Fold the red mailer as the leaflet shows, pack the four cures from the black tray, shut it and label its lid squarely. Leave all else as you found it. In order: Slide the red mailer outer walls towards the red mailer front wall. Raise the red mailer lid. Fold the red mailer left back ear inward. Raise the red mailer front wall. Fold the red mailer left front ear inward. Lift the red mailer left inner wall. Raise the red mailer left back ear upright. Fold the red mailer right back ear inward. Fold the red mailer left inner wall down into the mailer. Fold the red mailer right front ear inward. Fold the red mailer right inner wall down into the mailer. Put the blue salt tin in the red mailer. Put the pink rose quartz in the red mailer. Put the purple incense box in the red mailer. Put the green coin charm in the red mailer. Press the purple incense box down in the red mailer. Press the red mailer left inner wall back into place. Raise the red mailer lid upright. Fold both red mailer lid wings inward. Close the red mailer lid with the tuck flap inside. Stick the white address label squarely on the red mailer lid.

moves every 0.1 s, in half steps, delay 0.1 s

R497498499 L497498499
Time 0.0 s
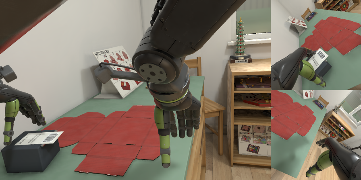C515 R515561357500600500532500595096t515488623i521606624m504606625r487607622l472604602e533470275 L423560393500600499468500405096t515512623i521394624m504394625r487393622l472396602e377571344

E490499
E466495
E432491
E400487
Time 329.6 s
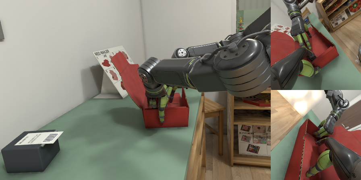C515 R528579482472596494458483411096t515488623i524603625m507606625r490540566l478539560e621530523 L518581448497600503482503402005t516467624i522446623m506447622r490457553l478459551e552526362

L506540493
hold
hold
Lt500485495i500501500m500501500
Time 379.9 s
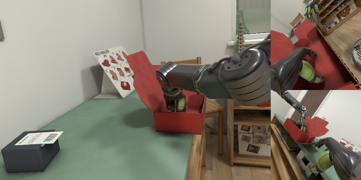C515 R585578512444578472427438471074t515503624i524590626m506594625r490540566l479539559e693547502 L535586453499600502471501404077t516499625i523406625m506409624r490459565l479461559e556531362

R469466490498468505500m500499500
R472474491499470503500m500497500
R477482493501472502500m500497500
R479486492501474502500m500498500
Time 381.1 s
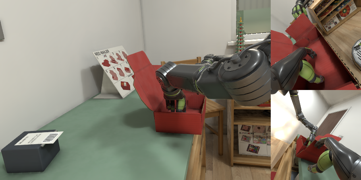C515 R569568505463569438463428442072t515503624i524590625m506591625r490540566l479539559e658547518 L535586453499600502471501404077t517500625i523406625m506409624r490459565l479461559e556531362

R469498473482480513500
R474500473479486512500
R478502477479490512500
R487500486486494509500i500502501
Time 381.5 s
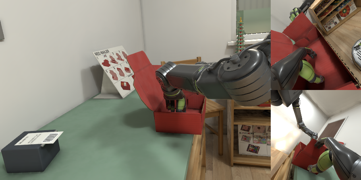C515 R563568499465555424478416450073t515503624i524591625m506591625r490540566l479539559e645549515 L535586453499600502470501404077t517500625i523406625m506409624r490459565l479461559e556531362

hold
R501498497i500501500
hold
R499502498t500493500i500507499m500507500
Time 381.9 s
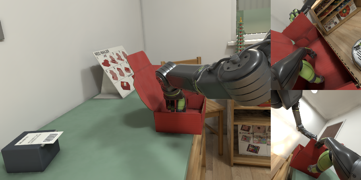C515 R563568498465553423479415452073t515503624i524592626m506591625r490540566l479539559e644549514 L535586453499600502470501404077t517500625i523406625m506409624r490459565l479461559e556531362

R489512496496500502500i500509499
R480518490495500503500i500508499
R478508477500500500500
R484494466507500497500
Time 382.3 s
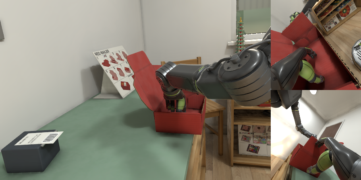C515 R559570496465551421480414453088t515496624i524600625m506597625r490540566l479539559e639550512 L535586453499600502470501404077t517500625i523406625m506409624r490459565l479461559e556531362

R487488459511500495500e516504497
R487488459511502495500i499500501e515504499
R486490460511502495500i500499501
R485490459511500495500
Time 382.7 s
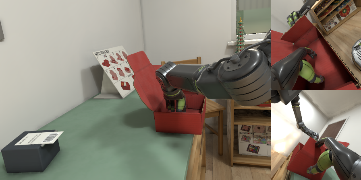C515 R556568487467559426476419446087t515496624i523600626m506596625r490540566l479539559e642551511 L535586453499600502470501404077t517500625i523406625m506409624r490459565l479461559e556531362

R484490457512500497500i500497500
R485492459512500497500
R490496474507500497500
hold
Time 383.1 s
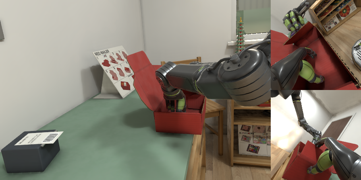C515 R554567481468564430474423441089t515495624i523598625m506597625r490540566l479539559e642551510 L535586453499600502470501404077t517500625i523406625m506409624r490459565l479461559e556531362

hold
R501500497i501498500
Rt500503501i501497501
hold
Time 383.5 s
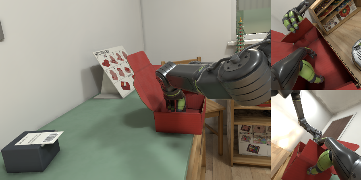C515 R554567481468564430474423441089t515494624i524599625m506598625r490540566l479539559e642551510 L535586453499600502470501404077t517500625i523406625m506409624r490459565l479461559e556531362

Ri500497501
Rt500504501i500496501
Rt500505501i499497501m500498500r500500499
R499500498498498501500t500506501
R502496504491492504500t500502500i500499500m500499500
R502492510479486508500t500499500i501500500m500502500r500500501
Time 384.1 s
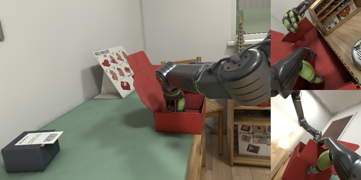C515 R554566482470561426478420444088t515495624i524600625m506596625r490540566l479539559e641551510 L535586453499600502470501404077t517500625i523406625m506409624r490459565l479461559e556531362

R502488513472488511500t500496500i501502500m500505500
R501488511470494512500t500494499i500501501m500507500
R502488510470498512500t500494498i500505499m500508500
R502488510472500511500
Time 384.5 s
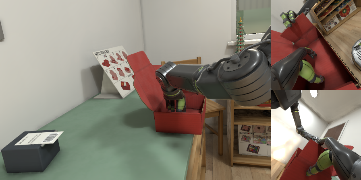C515 R554564484469541414487409462096t516487622i524604625m506605625r490540567l479539559e635551508 L535586453499600502470501404077t517500625i523406625m506409624r490459565l479461559e556531362

R500490509477500508500t499498499
R499494507485500505500i499501500
R499496503490500502500t499502501r500500499
R500498500496500502500t499503501
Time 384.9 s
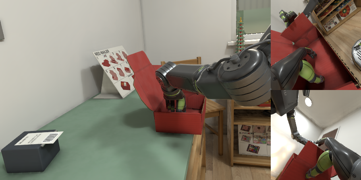C515 R555562486468531411490405471096t516484622i524605624m506606625r490540566l479539559e632551506 L535586453499600502470501404077t517500625i523406625m506409624r490459565l479461559e556531362

R499498498t499504501
Rt498504501
Rt498504501
Rl500500501
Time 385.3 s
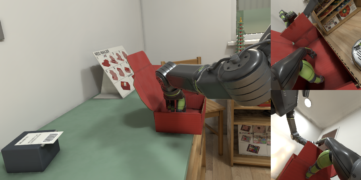C515 R554562486468531411490405471096t515486622i523604625m506606625r490540566l479539559e631551506 L535586453499600502470501404077t517500625i523406625m506409624r490459565l479461559e556531362

R500498500t499510503i500496501m500495500
R507496519504500498500t500517503i500488501m500488500
R513492541507500497500t500515502m500488500
R518490551508500498500i500493499m500488500
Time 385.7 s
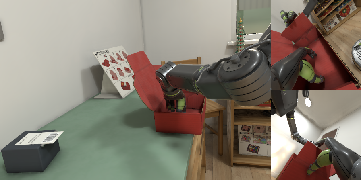C515 R556562490468534411489406468081t515499625i523593626m506595625r490540566l479539560e632550508 L535586453499600502470501404077t517499625i523406625m506409624r490459565l479461559e556531362

R519490553508500498500i500495499m500495500
R519490553509500496500i500498499m500495500
R517490554509500496500t500489498i500501500m500499500
R518494556515500495500t500502500i500496500m500494499l500500499e507472539
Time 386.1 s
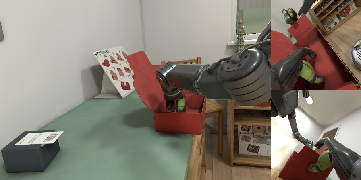C515 R560560502469540414487408462074t515501625i523590625m506589625r490540566l479539560e633546515 L535586453499600502470501404077t517499625i523406625m506409624r490459565l479461559e556531362

R519500558523502492500t501517500i500489500m500490499r500500497l500500497e514470544
R520500557526504490500t500507499i500498500m501500500r500500501l501500500e517470541
R520500557526504490500t500504500i500498500m500499500r500501500l501500500e516472534
R520502557527502492500t500495500i500505500m500505501r500500502l500500501
